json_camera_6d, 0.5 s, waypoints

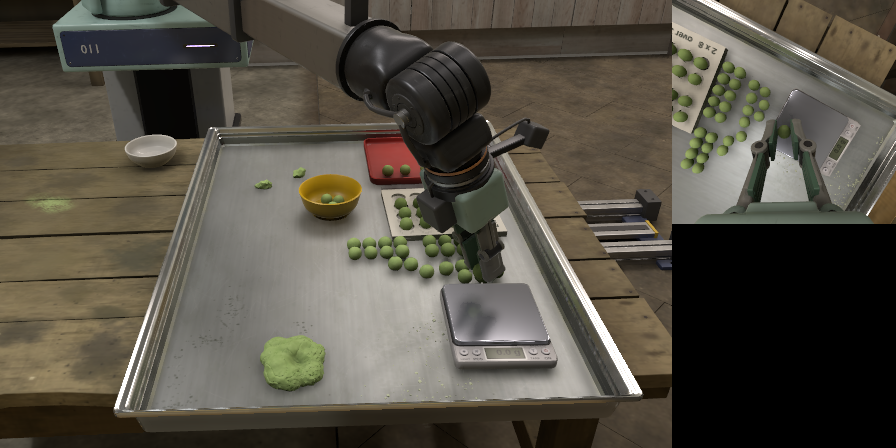R 165 40 737, 32 69 65, 51 45 -73, 17. Camera 494, -2 -85 -53
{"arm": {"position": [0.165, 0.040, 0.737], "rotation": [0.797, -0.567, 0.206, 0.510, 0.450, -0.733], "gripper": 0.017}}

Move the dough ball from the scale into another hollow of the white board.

{"arm": {"position": [0.107, -0.061, 0.896], "rotation": [0.687, -0.646, 0.332, 0.671, 0.387, -0.633], "gripper": 0.015}}
